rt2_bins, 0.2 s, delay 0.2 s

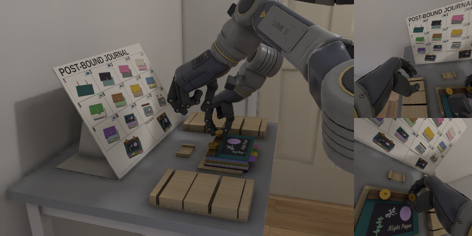R 445 -42 56, 0 -1 -100, 92 -39 0, 18, tips 18 31 124, 24 62 126, 6 65 125, -10 43 56, -22 42 51. L 462 158 191, 9 -33 -94, -96 -30 1, 26, tips 15 -26 124, 24 -67 125, 6 -68 125, -10 -40 66, -21 -39 59. Base. Camera 280 813 414, 30 -89 -34, -95 -31 -3

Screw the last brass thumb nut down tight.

0 128 127 128 127 129 216 180 128 125 128 128 131 128 128 131 128 128 128 128 128 128 128 128 127 128 128 128 128 185 128 128 128 128 128 128 128 128 128 128 128 128 128 128 128 128 128 128
